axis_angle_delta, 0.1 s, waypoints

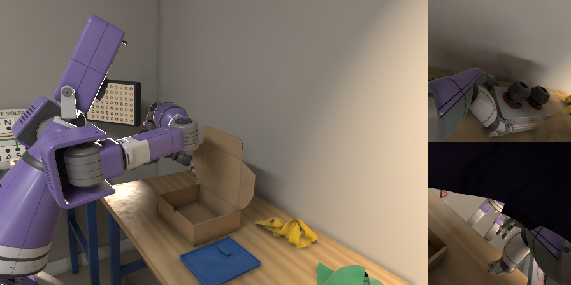R 347 81 178, 0 0 -100, -99 -15 0, 60, tips 15 9 125, 24 84 125, 6 84 125, -10 40 66. L 686 99 52, -4 -84 -54, -100 5 0, 70, tips 15 -4 124, 23 -89 126, 6 -89 125, -10 -43 55. Base. Camera -155 -968 626, 61 74 -29, 78 -62 6

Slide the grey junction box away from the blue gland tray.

right position: 0.0 0.0 0.0; gripper: 5.9; thumb: 0.0 0.0 0.0; index: 0.0 0.0 0.0; middle: 0.0 0.0 0.0; ring: 0.0 0.0 0.0
left position: -0.1 -0.7 -0.6; rotation: -0.60 -0.15 0.79 0.2; gripper: 5.6; thumb: 0.5 -4.1 -0.7; index: -0.1 2.1 -0.1; middle: 0.0 2.0 -0.4; ring: 0.0 0.0 0.0
base: -0.1 0.0 0.0
